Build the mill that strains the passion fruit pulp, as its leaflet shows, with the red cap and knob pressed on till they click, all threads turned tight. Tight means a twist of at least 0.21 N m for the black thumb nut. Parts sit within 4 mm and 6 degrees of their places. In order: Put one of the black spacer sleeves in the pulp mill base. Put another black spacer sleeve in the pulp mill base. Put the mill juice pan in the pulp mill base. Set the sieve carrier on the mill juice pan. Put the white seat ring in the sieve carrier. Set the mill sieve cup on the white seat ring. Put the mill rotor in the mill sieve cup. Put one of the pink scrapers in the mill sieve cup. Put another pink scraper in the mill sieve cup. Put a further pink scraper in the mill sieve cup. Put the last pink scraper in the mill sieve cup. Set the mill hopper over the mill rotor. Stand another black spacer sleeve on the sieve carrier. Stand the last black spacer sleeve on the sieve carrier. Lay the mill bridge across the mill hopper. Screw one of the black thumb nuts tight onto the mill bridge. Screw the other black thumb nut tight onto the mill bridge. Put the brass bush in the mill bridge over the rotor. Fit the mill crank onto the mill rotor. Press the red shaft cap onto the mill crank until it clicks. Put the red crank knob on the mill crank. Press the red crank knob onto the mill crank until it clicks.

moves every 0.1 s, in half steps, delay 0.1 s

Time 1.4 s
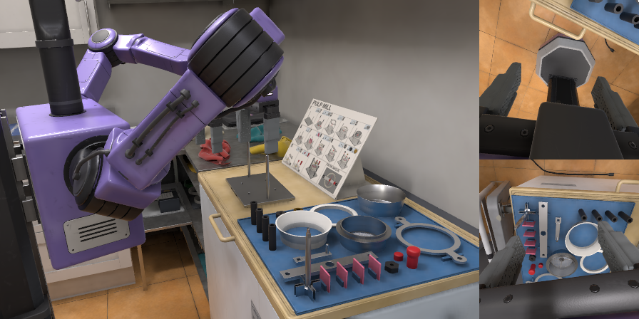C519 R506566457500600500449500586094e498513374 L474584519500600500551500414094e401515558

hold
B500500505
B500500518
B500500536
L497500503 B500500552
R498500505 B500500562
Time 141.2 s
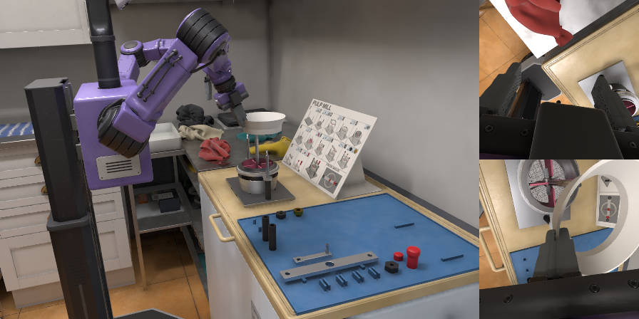C519 R499580569536592517583460540004e479508477 L476576660500600500589500454094e393526662

R483560537
R491592518
R496614506e525530536
R498622501e526532538
R498604501
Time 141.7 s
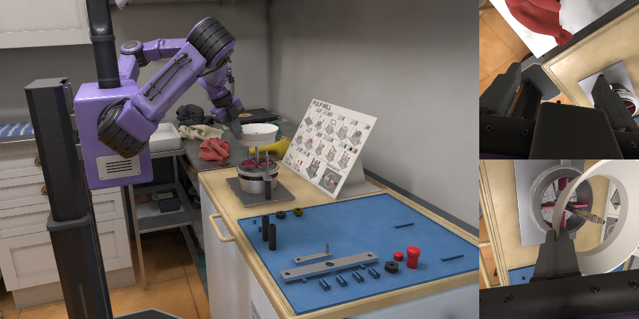C519 R496596576535592520579460546004e483513487 L477576660500600500589500454094e393526662

R497580499
R497546499
hold
hold
R500500500
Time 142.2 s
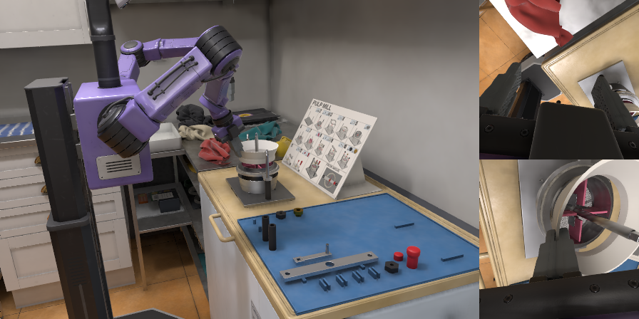C519 R496609576535592520579460546004e486517492 L477576660500600500589500454094e393526662

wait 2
R503512501500498500500
R503522501
R501528502
R501526502
R500524500
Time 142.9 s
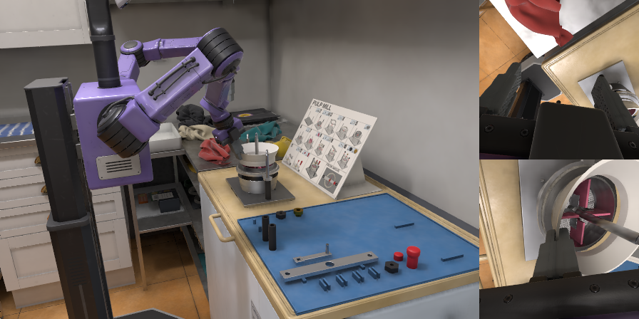C519 R496612576534592520579460547004e487519493 L476576660500600500589500454094e393526662

R500522500
hold
hold
hold
hold
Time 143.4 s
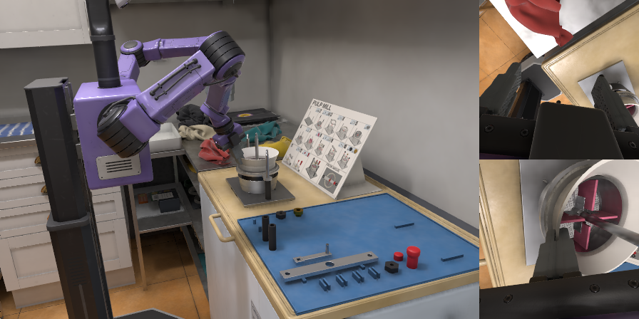C519 R496615576535592521579460547004e488520495 L476576660500600500589500454094e393526662

R500502500500500500500
R500502500500500500515
hold
hold
hold
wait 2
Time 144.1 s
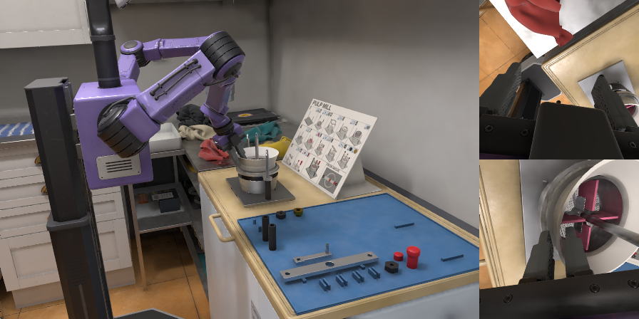C519 R496616576535592520579460547019e488520495 L476576660500600500589500454094e393526662

R492480494500500500516
R486460490
R488444483501500502500
R498442475500498506500
R524450452499500511500
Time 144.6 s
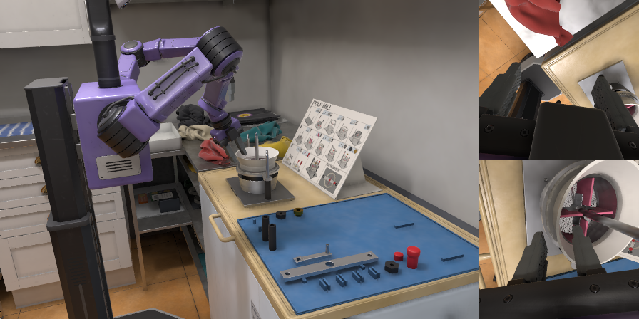C519 R494609574534592521579460547035e487518492 L476576660500600500589500454094e393526662

R545464427501498515500
R557482400500498519500
R559496382501498521500
R553510372500498523500
R547516367500498523500
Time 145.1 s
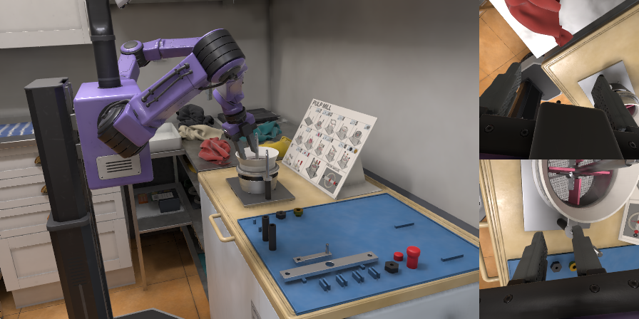C519 R504604557523595522582469548035e488519470 L477576660500600500589500454094e393526662

R540522364500498523500
R533526362499498522500
R524532361499498522500
R517534359499498522500
R511538359500498523500
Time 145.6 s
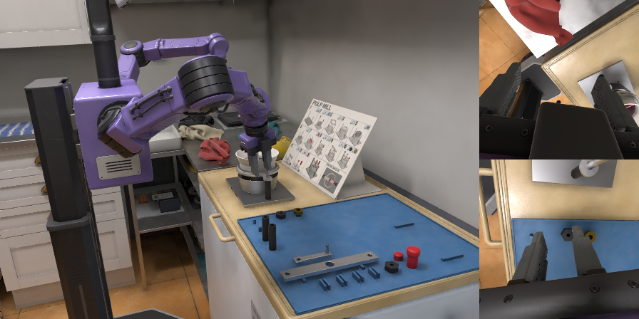C519 R512609529507597523585482549035e483529443 L477576660500600500589500454094e393526662

R505540361500498523500
R498546365499498522500
R493550375499498522500
R490550402498498518500
R490546434498498513500
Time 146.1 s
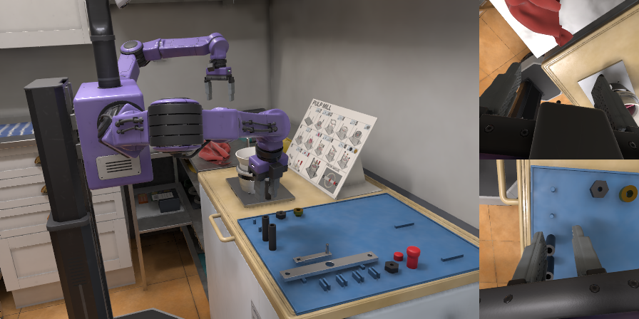C519 R512618499490597524586496550035e468547421 L476576660500600500589500454094e393526662

R494532464496500508500
hold
R500504494
R499500496498500501500
R499500498
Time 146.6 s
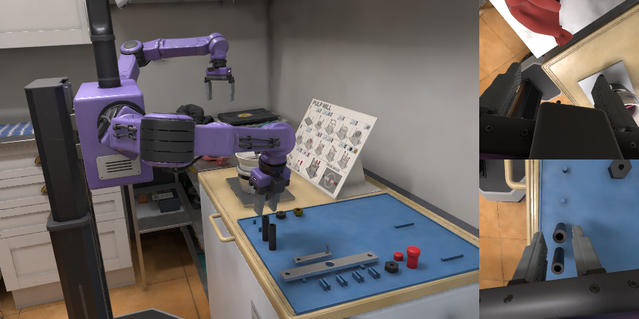C519 R511622494487597523586500551035e466549419 L476576660500600500589500454094e393526662

hold
R500512500
R500530500
R500544500
R500552500
R500542500
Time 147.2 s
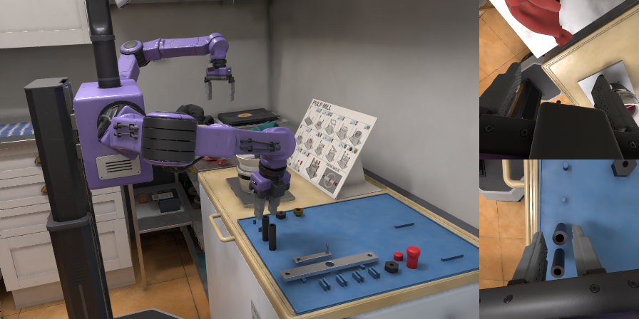C519 R511626494487597522586500551035e468549420 L476576660500600500589500454094e393526662

R500526500
hold
R500502500500500500500
hold
hold
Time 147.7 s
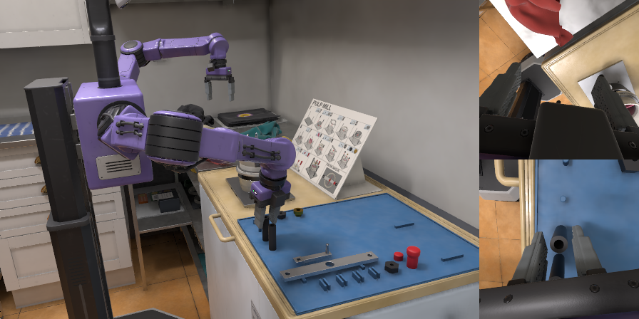C519 R511632494487597522586500551035e469549421 L476576660500600500589500454094e393526662

R500500500500500500466
hold
hold
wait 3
R500478500
R500454500
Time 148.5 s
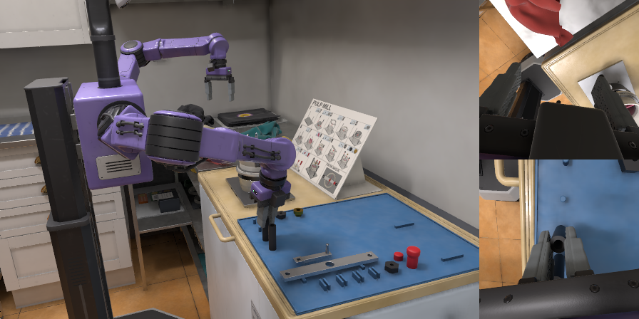C519 R511632494487597522586500551019e469549421 L476576660500600500589500454094e393526662

R500418506
R501394516
R504380535
R506378553
R510386573
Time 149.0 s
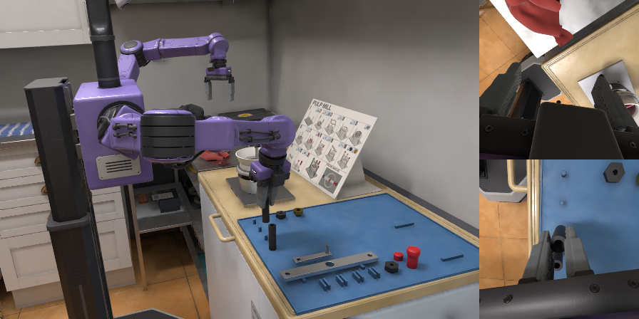C519 R512616497487597522586500551019e467547420 L476576660500600500589500454094e393526662

R511396587
R514406601
R512416610
R514428620
R515438624
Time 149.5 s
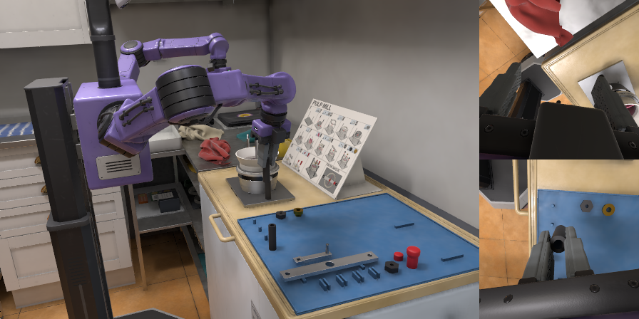C519 R514592517487597521586501551019e477528437 L476576660500600500589500454094e393526662

R517448629
R518456631
R517468629e535470615
R516480621
R513498599502500499500
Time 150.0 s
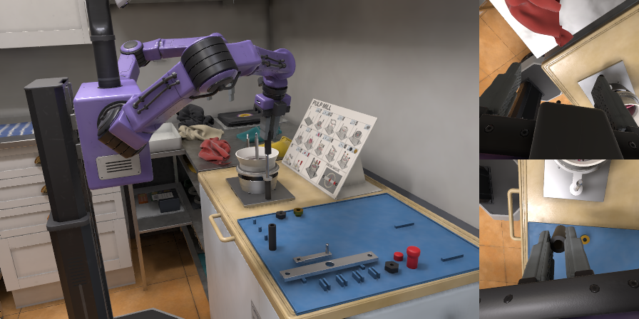C519 R517583541486597521586501551019e485521456 L477576660500600500589500454094e393526662

R510510571
R507514538
R505508515
hold
hold
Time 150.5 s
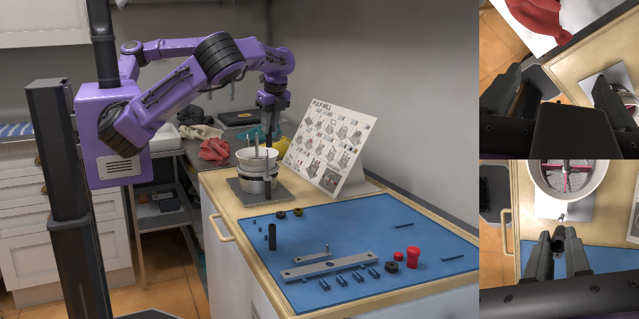C519 R519583555486597522586501551019e488520469 L477576660500600500589500454094e393526662

hold
R494506513
R488514521
R488520521
R492524513
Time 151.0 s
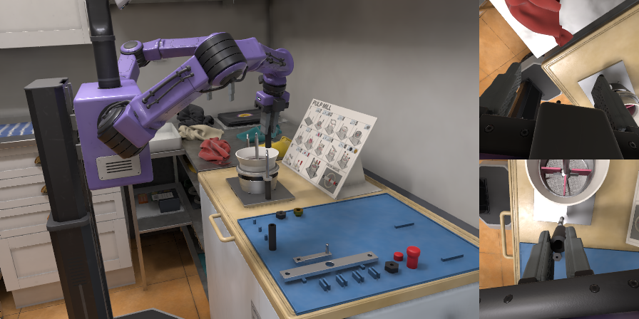C519 R518585557487597522586500551019e489520470 L476576660500600500589500454094e393526662

R496528506
R498534501
R499538498
R501542497
R500556500
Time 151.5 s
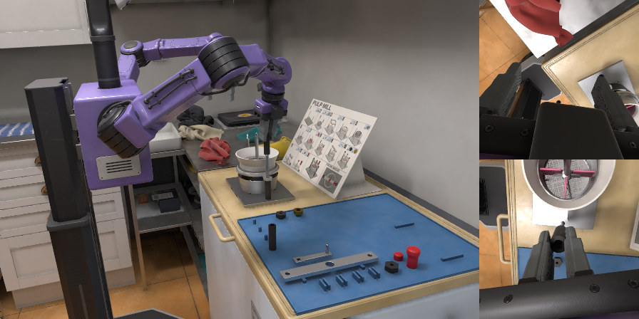C519 R517591558486597522586500551019e490523471 L476576660500600500589500454094e393526662

R500570500
R500582500
R500582500
R500568500
R499548498
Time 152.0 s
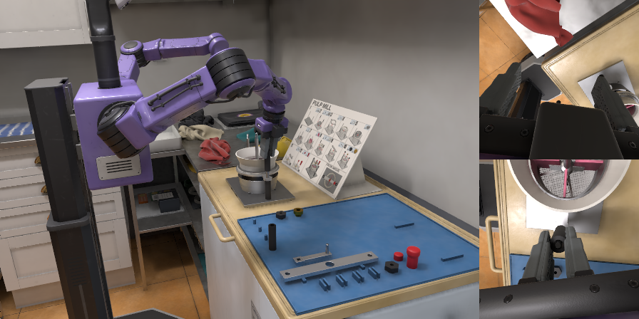C519 R517606559486597522586501551019e494528472 L477576660500600500589500454094e393526662

R499526498
hold
hold
hold
R500502500500500500511
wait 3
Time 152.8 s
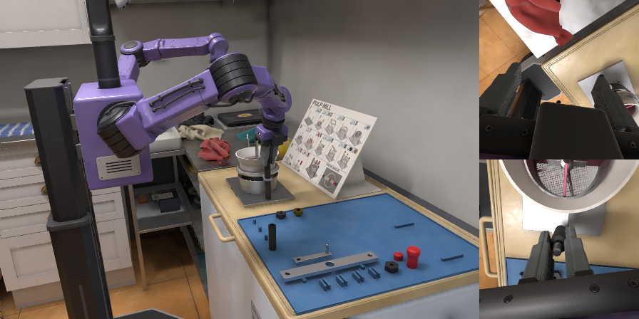C519 R517611558487597522586500551019e495531472 L476576660500600500589500454094e393526662

hold
hold
hold
hold
R500476500500500500504
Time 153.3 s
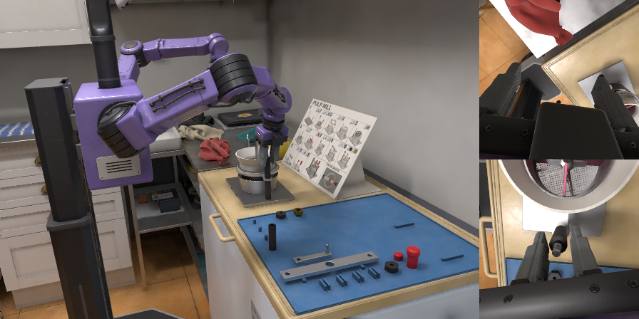C519 R517611558487597522586500551030e495531472 L476576660500600500589500454094e393526662

R500456500e488476496
R501436496502500499500e484468491
R497432486503498501500
R497442461505496502500
R497458431506492504500
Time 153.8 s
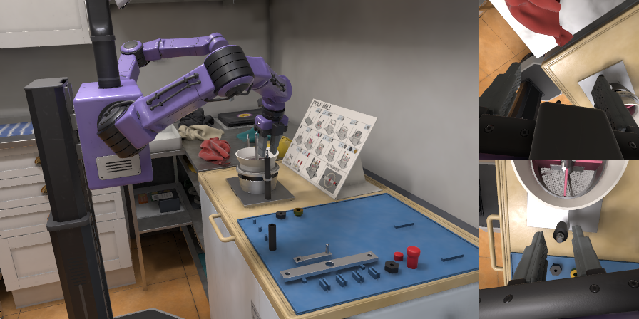C519 R517601557486596523586500551034e493527471 L476576660500600500589500454094e393526662

R496480398508490506500
R496496377508490506500
R494508365509488507500
R493518363509488507500
R493524363509488507500
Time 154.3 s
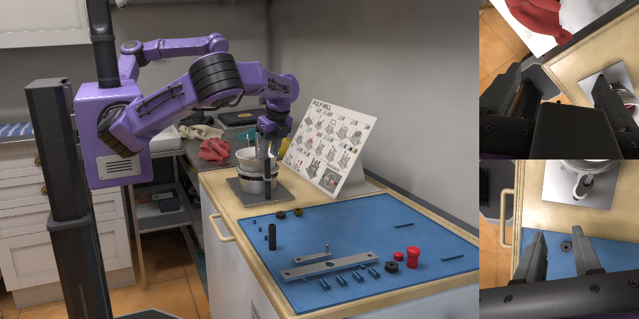C519 R517598535481594528582499557034e487529451 L476576660500600500589500454094e393526662

R493532363509488507500
R493538363507488508500
R494542365508486510500
R492550367508486510500
R494556371508488510500
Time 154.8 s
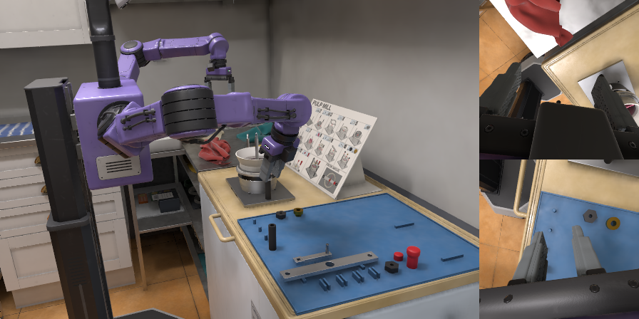C519 R516605507474591533577499564034e476540429 L476576660500600500589500454094e393526662

R492566380507488508500
R493570393507488508500
R496568421504490507500
R497560448502492506500
R498540475
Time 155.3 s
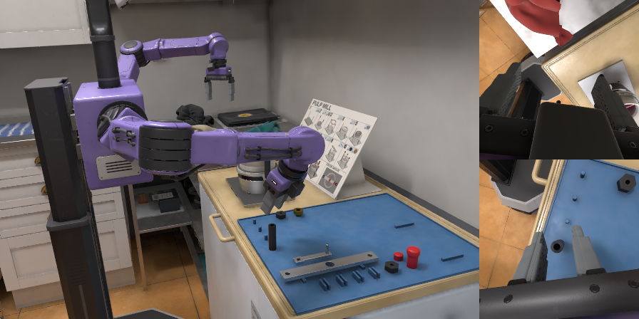C519 R515618485466587536572499570034e466552418 L476576660500600500589500454094e393526662

R499520490
hold
hold
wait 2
R500514500
R500530500
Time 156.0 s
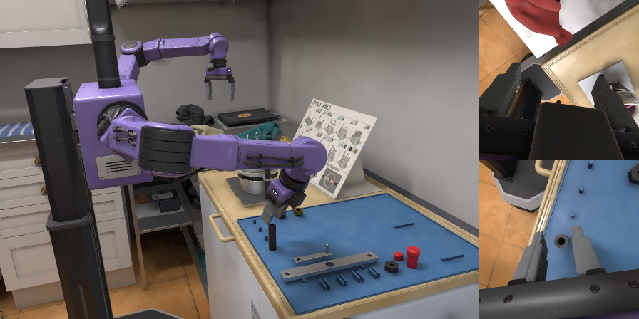C519 R514622483465587535571500571034e466553418 L476576660500600500589500454094e393526662

R500544500
R500550500
R500548500
R500540500
R500526500
